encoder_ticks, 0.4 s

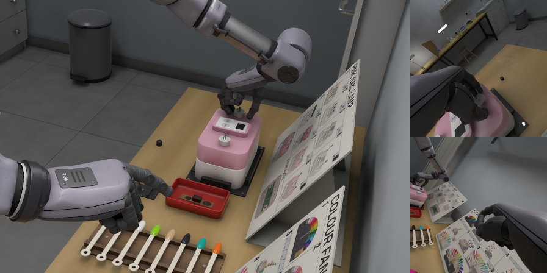R joints -34 23 127 66 -38 -53, 329 -200 292, 35 33 -88, 64 60 48, 0, tips 32 78 95, 26 110 122, 5 41 64, -11 37 59, -27 36 54. L joints 18 15 46 3 -100 160, 327 463 115, 0 -1 -100, 98 -18 0, 35, tips 15 -22 125, 23 -72 125, 5 -72 125, -11 -40 66, -27 -38 59. Torso joints 700. Base. Camera 539 -686 759, -21 82 -53, 95 30 10
1665,2314,3492,2797,1619,1447,0,32,78,95,26,110,122,5,41,64,-11,37,59,-27,36,54,2252,2213,2568,2078,914,3870,35,15,-22,125,23,-72,125,5,-72,125,-11,-40,66,-27,-38,59,700,0,0,2048

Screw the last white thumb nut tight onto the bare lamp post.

1665,2314,3492,2797,1619,1447,0,32,79,95,27,110,122,5,41,64,-11,37,58,-27,36,54,2251,2213,2571,2077,914,3871,31,15,-25,125,23,-70,125,5,-69,125,-11,-40,65,-27,-38,58,700,0,0,2048
